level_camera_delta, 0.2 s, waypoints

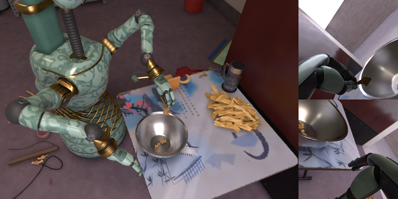R -70 727 311, 0 100 0, 90 0 -43, 81, tips 13 -10 103, 18 89 104, 3 90 105. L 83 649 528, 29 86 -42, -48 51 72, 0, tips 12 -34 105, 17 -43 105, 4 -44 104. Camera 789, 1 76 65, 100 -1 0

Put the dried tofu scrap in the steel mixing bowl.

R500500500500500500500t500500500 L478498457504502503500t502492497i499508497m500504498
